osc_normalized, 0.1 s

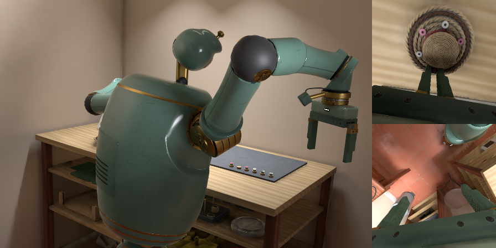R 324 -422 278, 0 0 -100, 0 100 0, 110. L 176 765 62, -1 0 -100, -37 93 0, 13. Base. Camera -490 -1164 565, 46 86 -22, 88 -47 5

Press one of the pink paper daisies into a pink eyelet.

[0.000, 0.000, 0.000, 0.000, 0.000, 0.000, -1.00, 0.002, -0.005, -0.020, 0.000, 0.000, 0.000, 1.00, 0.000, 0.000, 0.000]
